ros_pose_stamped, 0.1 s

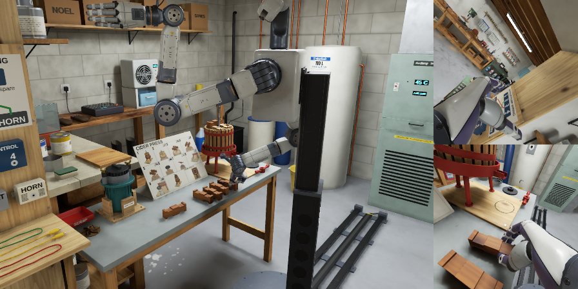R 309 -242 33, 40 -9 -91, -23 -97 0, 23, tips 16 30 123, 24 67 125, 6 68 125, -10 41 60, -21 40 54. L 547 418 882, 100 3 0, 3 -100 1, 96, tips 15 12 123, 21 -106 124, 4 -106 125, -13 -107 122, -28 -104 102. Base. Camera -186 1334 781, 33 -89 -30, -94 -35 0
right_pose: {position: {x: 0.3089, y: -0.2416, z: 0.0325}, orientation: {x: 0.971, y: -0.113, z: 0.208, w: 0.023}}
right_gripper: {position: 0.0228}
right_thumb: {thumb_x: 0.0156, thumb_y: 0.0298, thumb_z: 0.1232}
right_index: {index_x: 0.0237, index_y: 0.0674, index_z: 0.1248}
right_middle: {middle_x: 0.0063, middle_y: 0.0679, middle_z: 0.1245}
right_ring: {ring_x: -0.0097, ring_y: 0.0406, ring_z: 0.0599}
right_little: {little_x: -0.0210, little_y: 0.0403, little_z: 0.0543}
left_pose: {position: {x: 0.5468, y: 0.4184, z: 0.8816}, orientation: {x: -0.708, y: -0.013, z: -0.706, w: 0.005}}
left_gripper: {position: 0.0960}
left_thumb: {thumb_x: 0.0150, thumb_y: 0.0120, thumb_z: 0.1231}
left_index: {index_x: 0.0211, index_y: -0.1057, index_z: 0.1242}
left_middle: {middle_x: 0.0040, middle_y: -0.1062, middle_z: 0.1253}
left_ring: {ring_x: -0.0126, ring_y: -0.1069, ring_z: 0.1215}
left_little: {little_x: -0.0282, little_y: -0.1044, little_z: 0.1022}
base: {forward: 0.0000, left: 0.0000, turn_left: 0.000}

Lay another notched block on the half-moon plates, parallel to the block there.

right_pose: {position: {x: 0.3089, y: -0.2416, z: 0.0345}, orientation: {x: 0.971, y: -0.113, z: 0.208, w: 0.023}}
right_gripper: {position: 0.0082}
right_thumb: {thumb_x: 0.0176, thumb_y: 0.0499, thumb_z: 0.1171}
right_index: {index_x: 0.0224, index_y: 0.0569, index_z: 0.1218}
right_middle: {middle_x: 0.0062, middle_y: 0.0588, middle_z: 0.1213}
right_ring: {ring_x: -0.0097, ring_y: 0.0407, ring_z: 0.0576}
right_little: {little_x: -0.0210, little_y: 0.0398, little_z: 0.0537}
base: {forward: -0.0001, left: -0.0001, turn_left: 0.000}
